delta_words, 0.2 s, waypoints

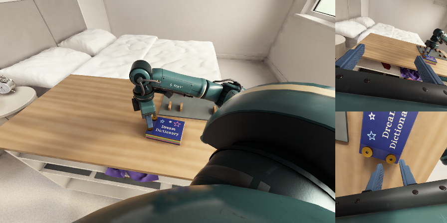R -76 410 372, 2 100 -1, 28 -1 -96, 35. L -517 191 -90, 8 7 99, 100 1 -8, 110. Base. Head -45 44. Camera 502, 0 69 72, 100 0 0

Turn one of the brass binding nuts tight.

R right 0 tipaway 0 L right 0 B500500493 E500500
